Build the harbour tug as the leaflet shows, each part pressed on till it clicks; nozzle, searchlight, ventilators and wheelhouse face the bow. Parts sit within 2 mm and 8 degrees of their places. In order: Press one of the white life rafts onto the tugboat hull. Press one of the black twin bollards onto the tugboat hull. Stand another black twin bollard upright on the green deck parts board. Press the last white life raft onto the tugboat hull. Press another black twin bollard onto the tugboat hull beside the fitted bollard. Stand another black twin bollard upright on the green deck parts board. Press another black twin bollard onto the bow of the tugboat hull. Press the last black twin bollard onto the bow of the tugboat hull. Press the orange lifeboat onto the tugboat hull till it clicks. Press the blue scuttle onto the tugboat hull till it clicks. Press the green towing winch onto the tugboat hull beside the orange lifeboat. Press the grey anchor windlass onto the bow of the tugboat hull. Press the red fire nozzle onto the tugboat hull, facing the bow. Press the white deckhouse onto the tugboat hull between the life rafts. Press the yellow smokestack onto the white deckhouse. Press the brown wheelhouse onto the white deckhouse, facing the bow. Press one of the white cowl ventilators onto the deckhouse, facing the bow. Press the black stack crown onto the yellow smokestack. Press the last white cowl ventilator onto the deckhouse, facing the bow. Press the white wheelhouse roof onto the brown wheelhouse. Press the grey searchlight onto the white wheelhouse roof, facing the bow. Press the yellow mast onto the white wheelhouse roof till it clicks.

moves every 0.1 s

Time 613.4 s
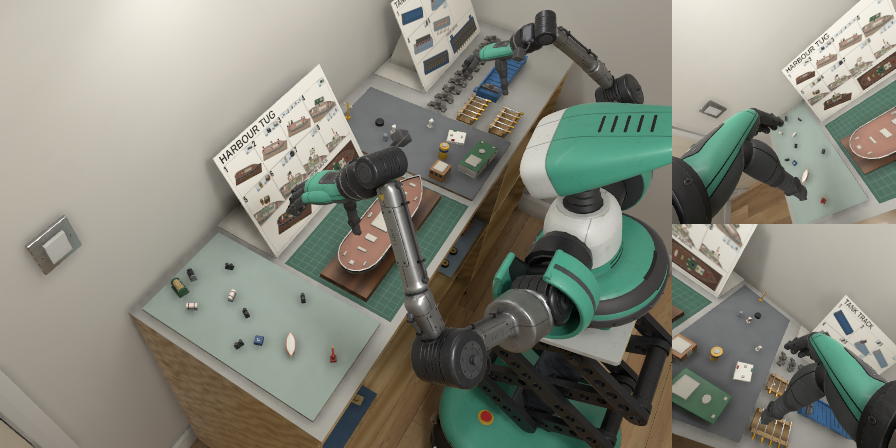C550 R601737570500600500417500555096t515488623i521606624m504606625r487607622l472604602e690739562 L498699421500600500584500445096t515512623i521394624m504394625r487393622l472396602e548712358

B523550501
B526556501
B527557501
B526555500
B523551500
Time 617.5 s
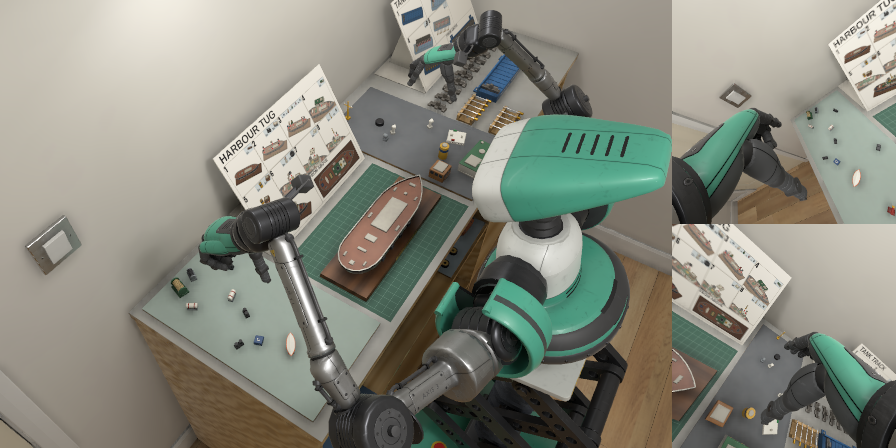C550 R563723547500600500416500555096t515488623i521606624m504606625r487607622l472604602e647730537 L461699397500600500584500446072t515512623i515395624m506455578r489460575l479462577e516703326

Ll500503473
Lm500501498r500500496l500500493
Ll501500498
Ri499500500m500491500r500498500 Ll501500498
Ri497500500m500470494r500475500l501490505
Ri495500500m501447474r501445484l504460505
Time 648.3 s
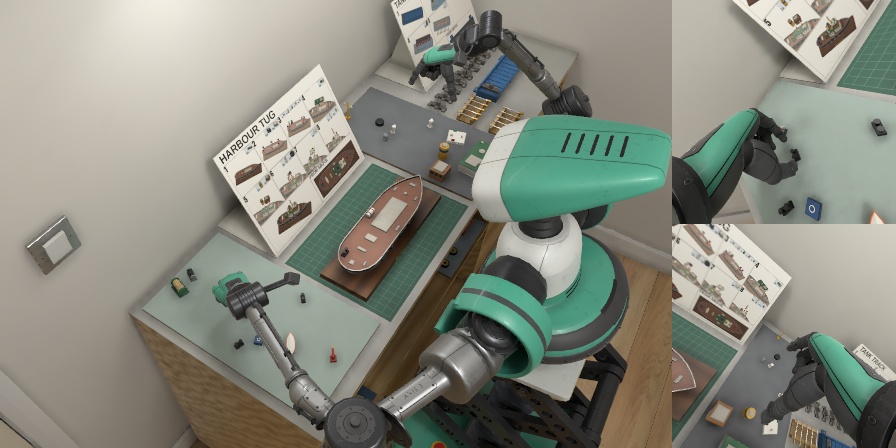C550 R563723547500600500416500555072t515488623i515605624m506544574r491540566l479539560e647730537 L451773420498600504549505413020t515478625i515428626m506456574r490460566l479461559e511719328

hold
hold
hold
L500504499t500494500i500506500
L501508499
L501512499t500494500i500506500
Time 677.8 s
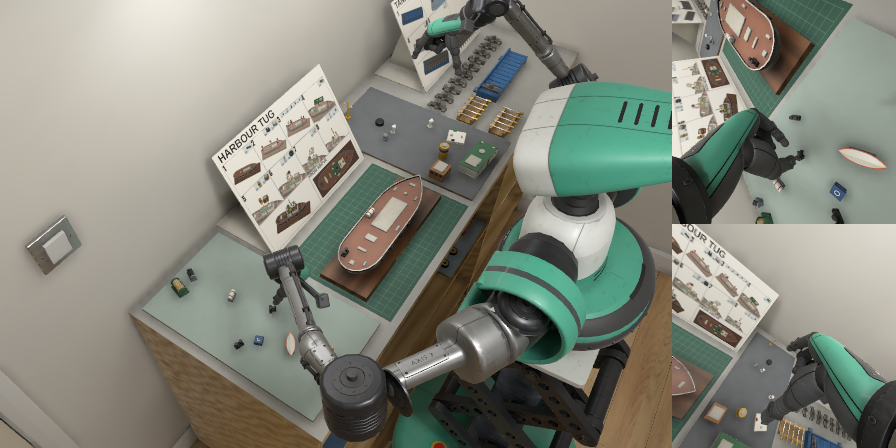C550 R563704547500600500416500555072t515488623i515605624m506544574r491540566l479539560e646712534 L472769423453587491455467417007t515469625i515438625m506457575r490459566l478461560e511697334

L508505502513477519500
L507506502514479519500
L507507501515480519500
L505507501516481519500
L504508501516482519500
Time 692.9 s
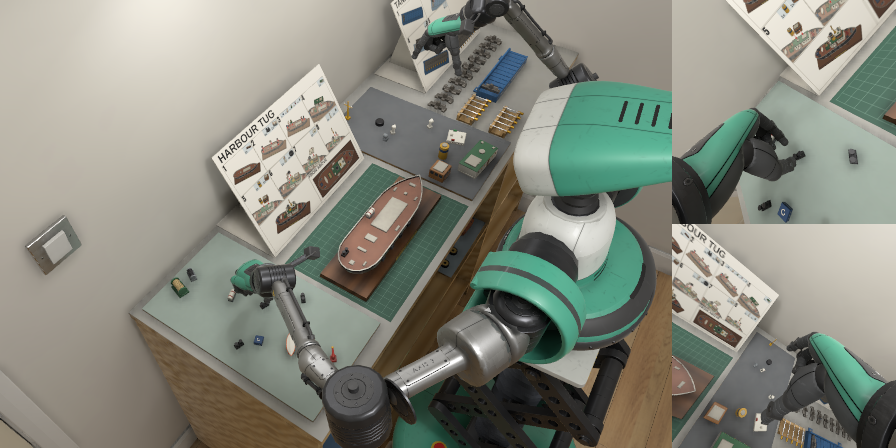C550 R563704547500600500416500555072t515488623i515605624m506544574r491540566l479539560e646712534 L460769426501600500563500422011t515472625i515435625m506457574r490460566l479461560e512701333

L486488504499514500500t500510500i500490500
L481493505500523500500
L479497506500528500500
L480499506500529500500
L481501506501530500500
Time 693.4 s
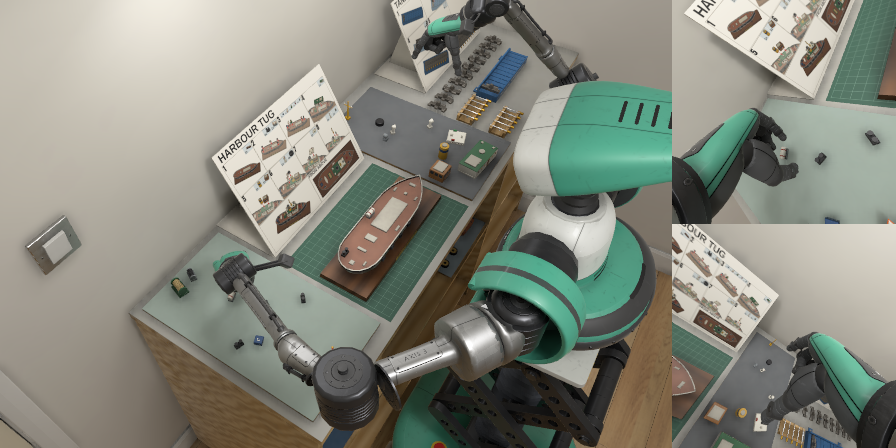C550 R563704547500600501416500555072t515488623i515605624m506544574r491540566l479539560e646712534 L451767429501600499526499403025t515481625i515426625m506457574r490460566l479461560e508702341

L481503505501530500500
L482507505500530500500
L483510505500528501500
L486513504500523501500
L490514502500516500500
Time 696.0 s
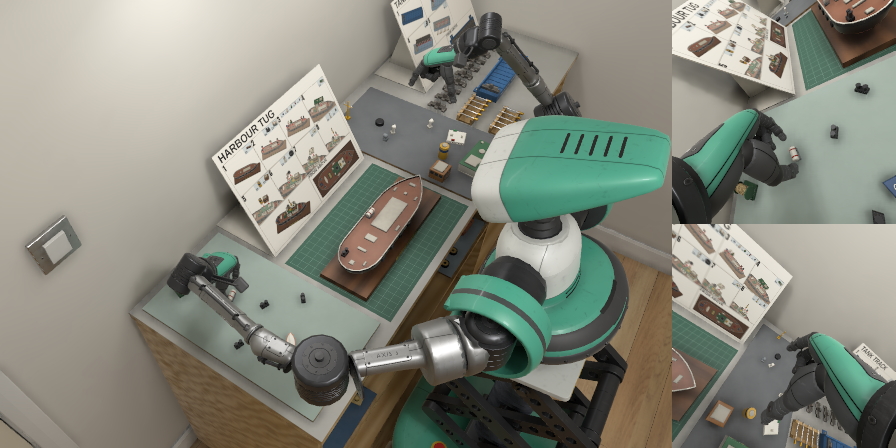C550 R563724547500600500416500555072t515488623i515605624m506544574r491540566l479539560e643735537 L442773432501600499474500403025t515481625i515426625m506457574r490460566l479461560e497723358

hold
hold
hold
hold
hold
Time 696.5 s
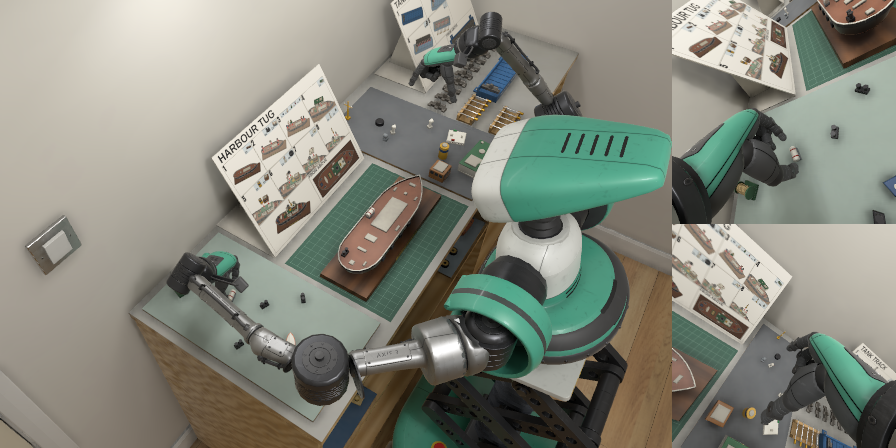C550 R563724547500600500416500555072t515488623i515605624m506544574r491540566l479539560e643735537 L442773432501600499474500403025t515481625i515426625m506457574r490460566l479461560e497723358

hold
hold
L500504500t500493500i500504500
L500509500t500492500i500505500
L500513499i500505500
L501513499t500494500i500505500
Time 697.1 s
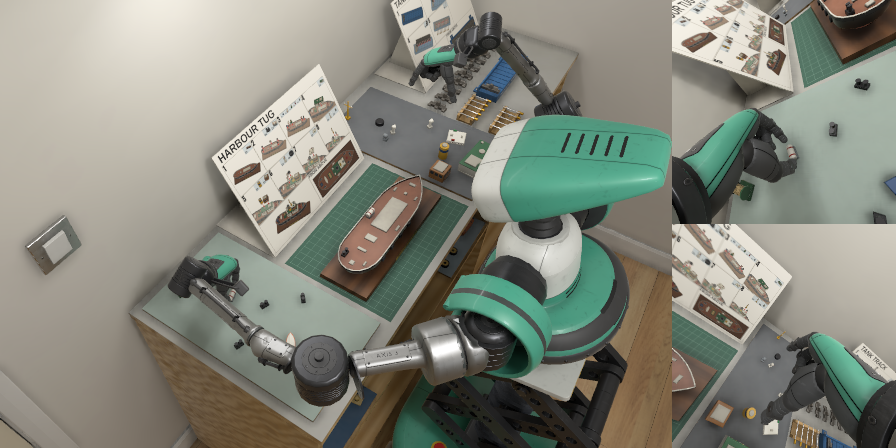C550 R563724547500600500416500555072t515488623i515605624m506544574r491540566l479539560e643735537 L442776431501600499474500403015t515474625i515430626m506457574r490460566l479461560e497724358

L501511500t500495500i500506500
L500507500t500495500i500506500
Lt500499499i500502499
Lt501490497i501510497m500500499r500500499l500500499
Lt502481493i503518494m500500497r500500497l501500497
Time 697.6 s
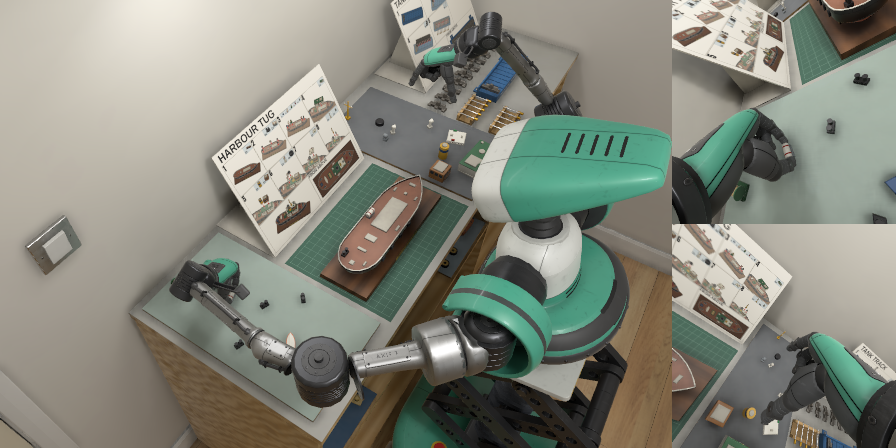C550 R563724547500600500416500555072t515488623i515605624m506544574r491540566l479539560e643735537 L442779431501600499474500403010t515471624i515434625m506457574r490460566l479461559e497726358

L501500500t503475491i504523492
Lm500500497r500500497l501500497
Lt502477492m500500497r500500497l501500497
Lm500500497
Lm500500497r500500497l500500498
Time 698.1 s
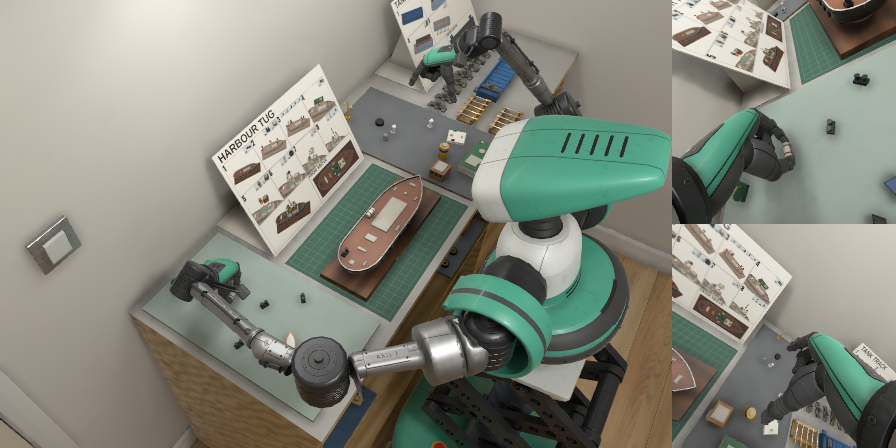C550 R563724547500600500416500555072t515488623i515605624m506544574r491540566l479539560e643735537 L442779431501600499474500403009t515469624i517434625m507457569r490460561l480461555e497726358

Lt503477492m500500497r500500497l500500498
L501493500
L503484501m500500497r500499498l500499498
L513473506500501501500
L527466511500503501500
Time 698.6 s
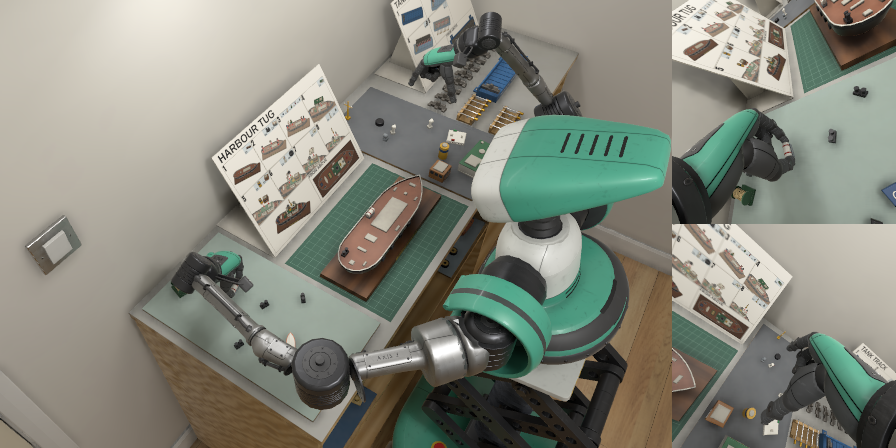C550 R563724547500600500416500555072t515488623i515605624m506544574r491540566l479539560e643735537 L446772433500600499473499404009t514469624i517434625m507457564r490459558l479460552e498724357

L542466517500504500500t504477492m500499498r499499499l500499499
L553471522500504499500e505487484
L560479525500505499500
L563484526500505500500r500499499l500499499
L564489526500505500500
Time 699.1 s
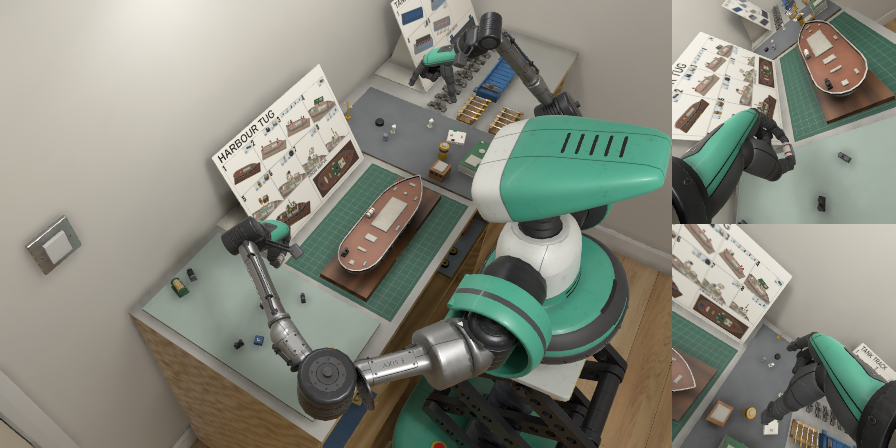C550 R563724547500600500416500555072t515488623i515605624m506544574r491540566l479539560e643735537 L474760445499600499466499406009t515469624i517434625m507456563r490458557l478459551e500719350

L564492526500505499500e500494501
L564495527500506499500e498493507
L564497527500506499500e496495514
L565499527500505499500e495497518
L564501526500505499500e495494521
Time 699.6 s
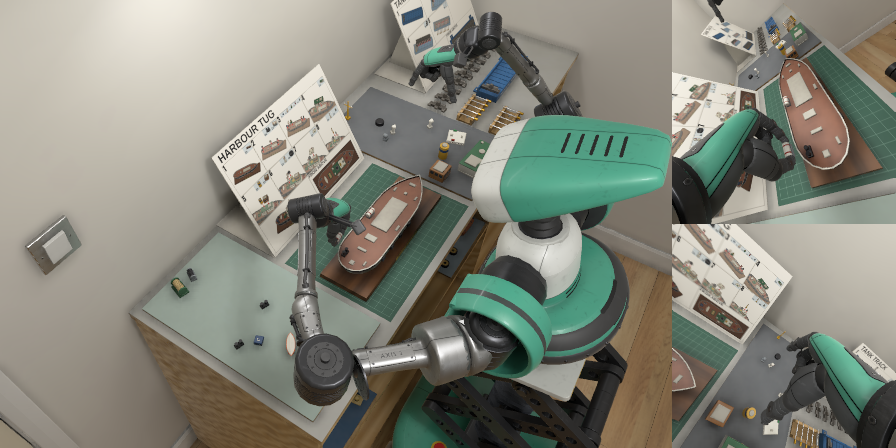C550 R563724547500600500416500555072t515488623i515605624m506544574r491540566l479539560e643735537 L506758459500600498457498410009t515469624i517434625m507456563r490458556l478458551e498716355

L564503526501505500500
L563504525501505500500
L558507523500504499500
L550508520500503499500e498495533
L537509515501502499500e499497524
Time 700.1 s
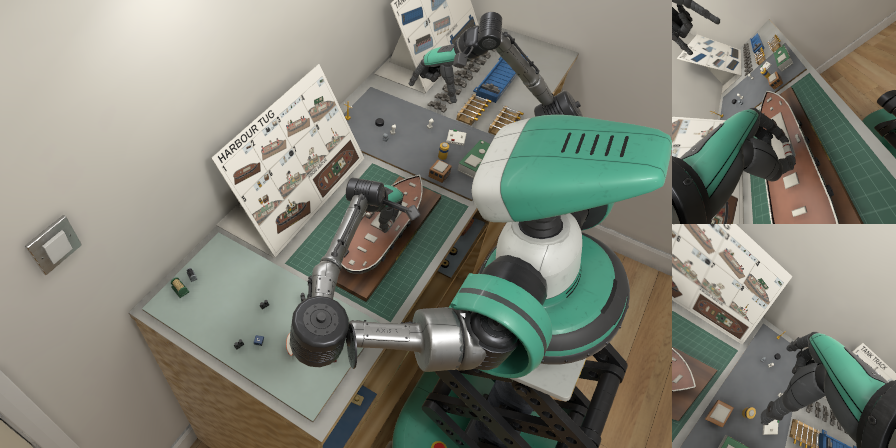C550 R563724547500600500416500555072t515488623i515605624m506544574r491540566l479539560e643735537 L535762471500600498451498413009t515469624i517434625m507456563r490458556l478458551e496713371

L524510509501502500500e500499516
R500499499 L512507504
L505503501t504477492m500499500r500499499
hold
hold
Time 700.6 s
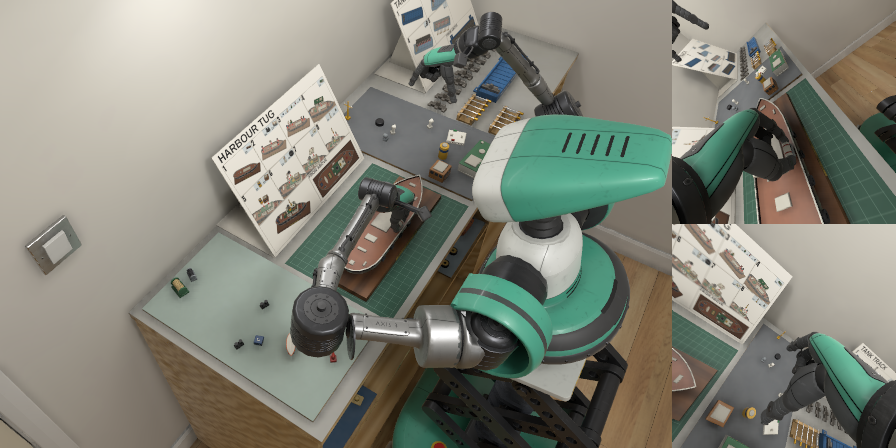C550 R563724547500600500416500555072t515488623i515605624m506544574r491540566l479539560e644734537 L540764473499600499450498414010t516469624i517434625m507455563r490457556l478458551e496713375

hold
hold
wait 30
L499500501501501499500
L499501501502502499500
L499502501
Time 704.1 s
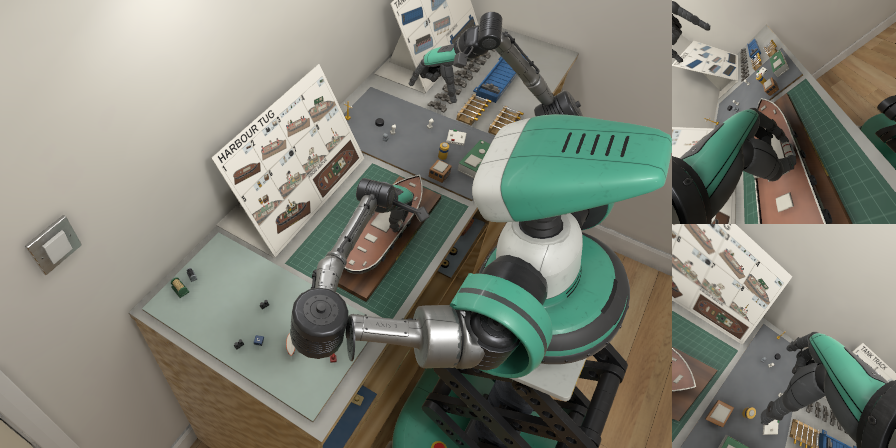C550 R563724547500600500416500555072t515488623i515605624m506544574r491540566l479539560e643734537 L539764473500600500448500414010t516469624i517434625m507455563r490457555l478458551e496714375

L500503500501501500500
L500504500
L500505500
L500505500
L501506500
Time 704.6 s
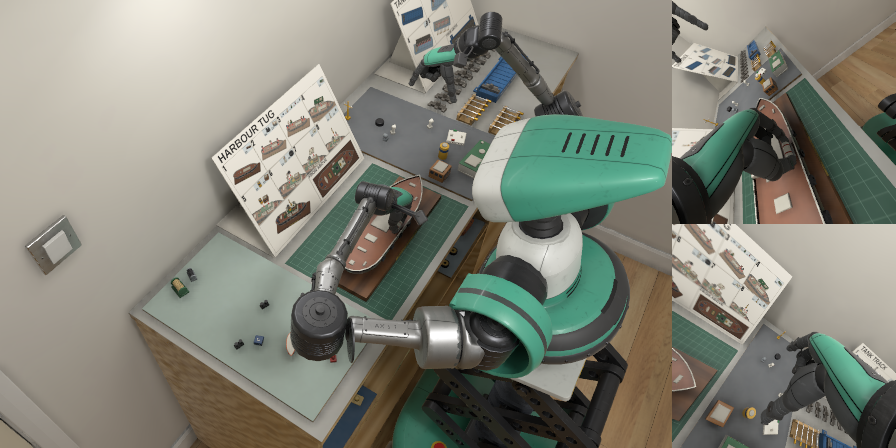C550 R563724547500600500416500555072t515488623i515605624m506544574r491540566l479539560e644734537 L539766473500600501448501415010t517469624i517434625m507455563r490457555l478458551e496715375

L501509499
L500511499
hold
L500509500t501477492
hold
hold
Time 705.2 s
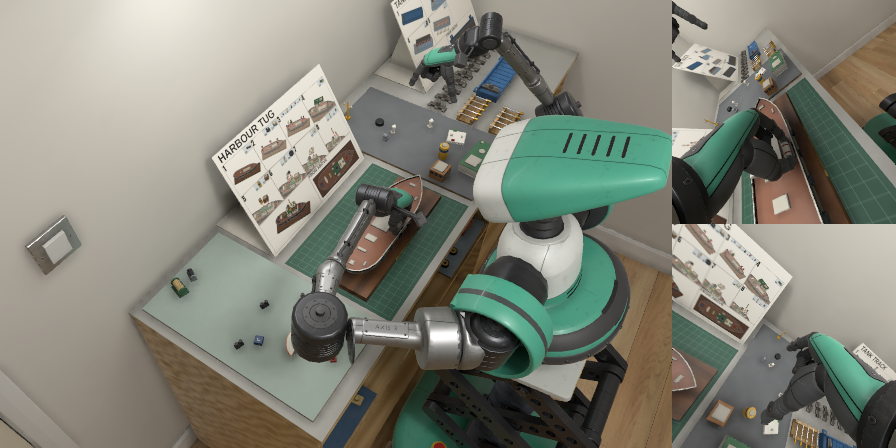C550 R563724547500600500416500555072t515488623i515605624m506544574r491540566l479539560e644734537 L539767473500600502448502415010t516469624i517435625m507455563r490457555l478458551e496716374

L500505500t501487496i501513496
L500502500t500499500i500501500
L500500500t500501500i500499500
L500498500t500501500i500498500
L500497500t500501500i500498500
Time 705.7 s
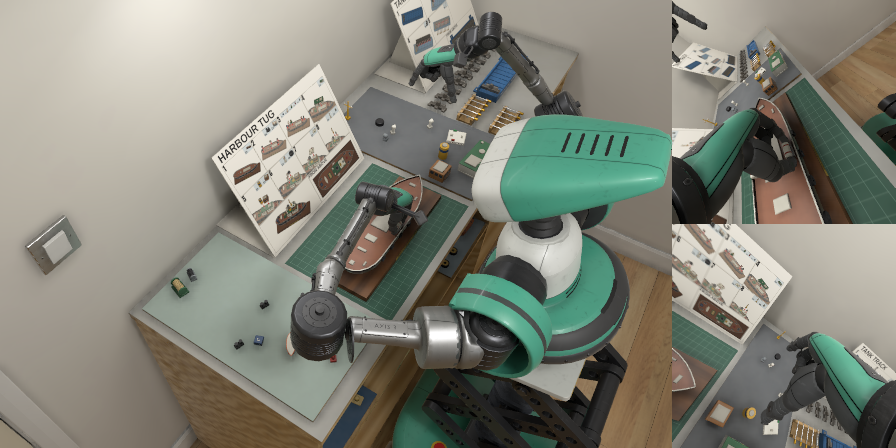C550 R563724547500600500416500555072t515488623i515605624m506544574r491540566l479539560e643735537 L539766473500600501448501415014t516472624i516432625m507455563r490457555l478458551e496715375

L500496500t500502500i500498500
L500491499t500502500
L498486498
L489485492500503500500t500503500m500501505r500501502l500501501
L479488485499506500500i499500500m500501506r500502506l501502505e500499482
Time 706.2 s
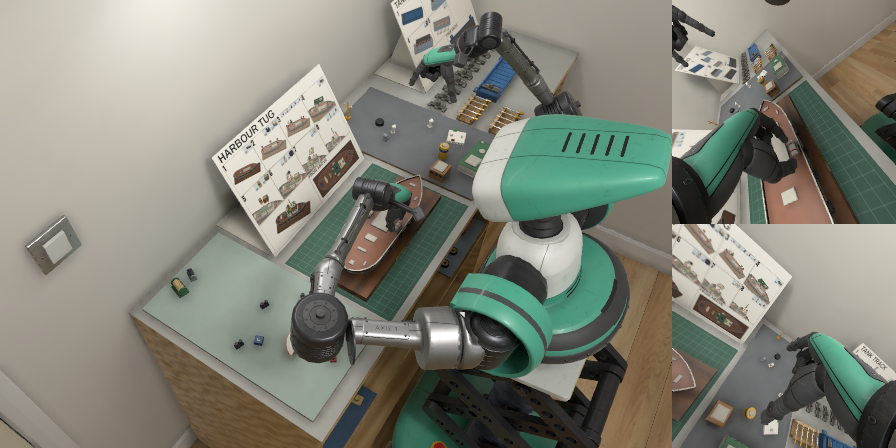C550 R563724547500600500416500555072t515488623i515605624m506544574r491540566l479539560e643734537 L538762472500600501446501416016t516474624i516431625m507455564r490457556l478459551e496714373

L465492475499511499500t499502500i499499500m500500506r500501504l500501504e501504474
L455495468499516499500m500500506r500501507l501501506
L448499462499521499500t499501500m500500502
L447503460499523499500m500500502r500501505l501501504
L446507460500525498500m500500502l500500502
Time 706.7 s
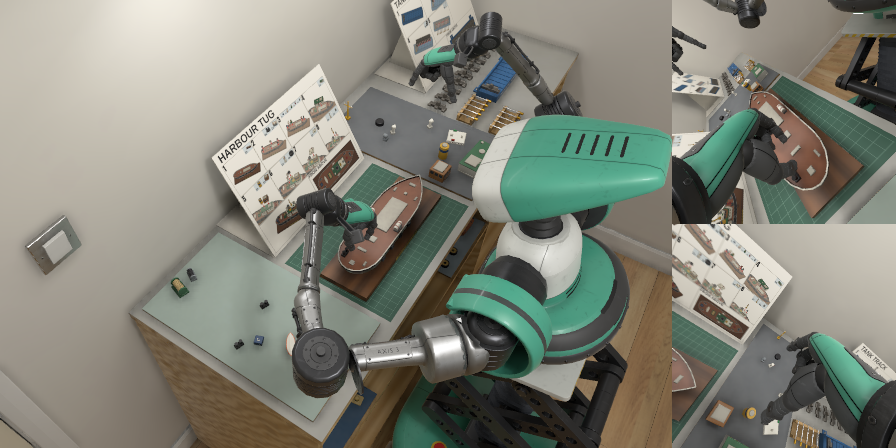C550 R563724547500600500416500555072t515488623i515605624m506544574r491540566l479539560e643735537 L513760454502600500422502438019t515476624i515430625m507456571r490460565l479461559e497719359

L446510461500526498500e501507493
L446513461500526499500e500505499
L448515462500525499500m500501501e499505504
L455519467500521499500e499506506
L464521473500517500500
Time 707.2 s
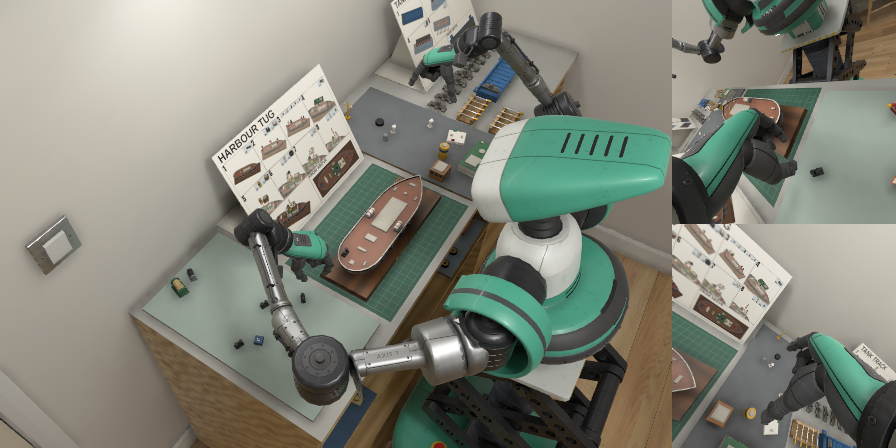C550 R563724547500600500416500555072t515488623i515605624m506544574r491540566l479539560e643735537 L488767435505600501404505474019t515477624i515430625m507457574r490460566l479461559e497723358

L476521482499512500500
L486519490499507500500
L494512496
hold
hold
hold
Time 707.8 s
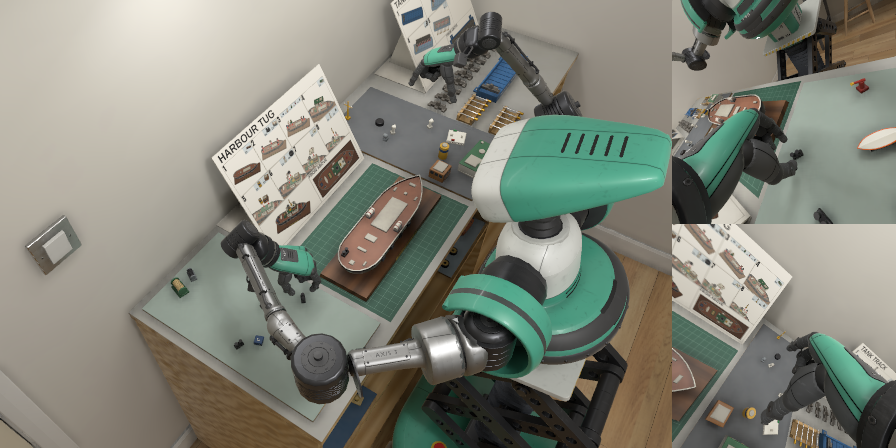C550 R563724547500600500416500555072t515488623i515605624m506544574r491540566l479539560e643735537 L483773431505600500402505483019t515477624i515430625m507457574r490460566l479461559e497726360

L500504499500501501500t500497500i500502500
L500508499t500495500i500504500
L501512499t500495500i500504500
L501512499t500495500i500504500
L500510500t500496500i500504500
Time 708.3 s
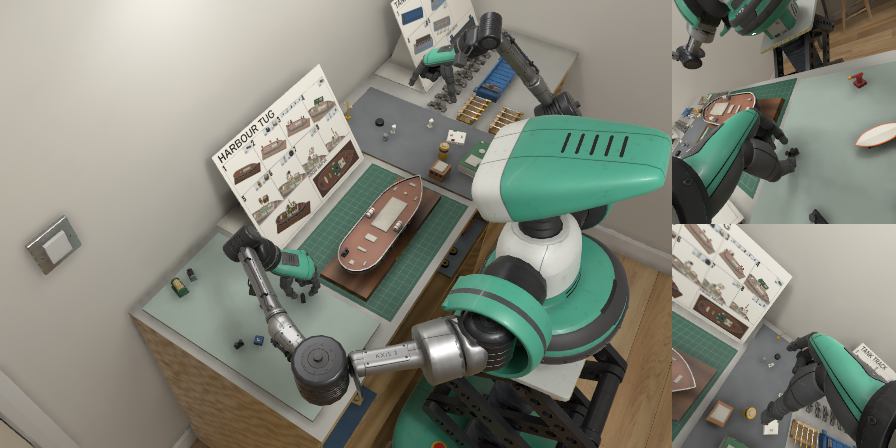C550 R563724547500600500416500555072t515488623i515605624m506544574r491540566l479539560e643735537 L483778431505600500401505483011t515471624i516434625m507457574r490460566l479461559e497727360

L500507500t500496500i500504500
Lt500496500i500505500
Lt500496500i500505500
Lt500496500i500505500
Lt500496500i501505500
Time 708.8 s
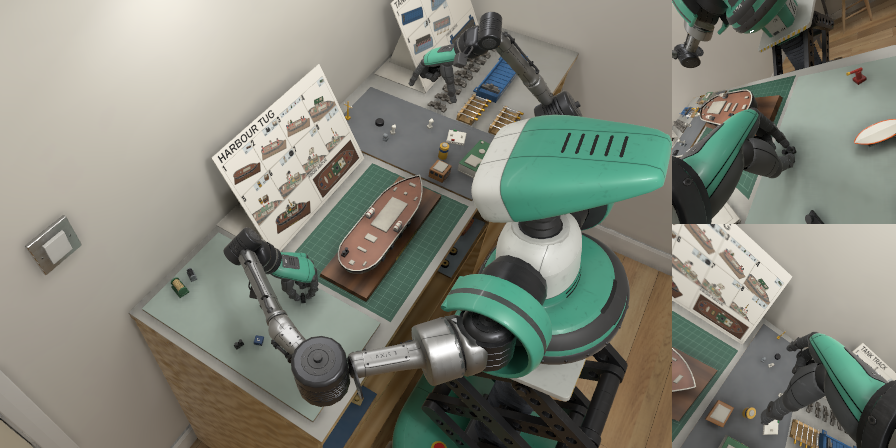C550 R563724547500600500416500555072t515488623i515605624m506544574r491540566l479539560e643735537 L483779431505600500401505483002t515465624i516441626m507457574r490460566l479461559e497728360

Lt500496500i501505500
Lt500495500i501505500
Lt500499500i500501500
Lt500495498i500505498r500500499
Lt500493497i501508497m500500498r500500498l500500498
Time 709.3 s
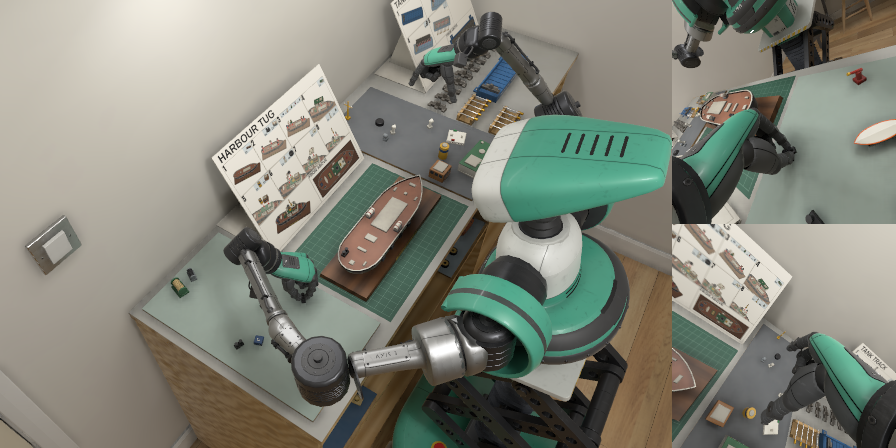C550 R563724547500600500416500555072t515488623i515605624m506544574r491540566l479539560e643735537 L483779431505600500401504483000t515462625i516444626m507457574r490460566l479461559e497728360

Lt500492497i501509497m500500497r500500497
Lm500500497r500500497l501500497
Lt501494498i501506498m500500497r500500497
Lm500500497r500500497l501499498
L500494500m500500497l500499498
